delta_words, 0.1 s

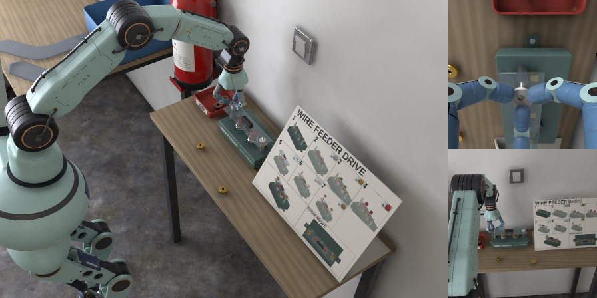R 38 1242 1357, 1 100 -1, 100 -1 4, 16, tips 0 -17 132, 13 7 132, -14 8 132. Base. Camera 1361, 0 73 68, 100 -1 0

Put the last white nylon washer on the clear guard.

R right 1 down 3 away 1 close 15t500502499i497498498m503498498
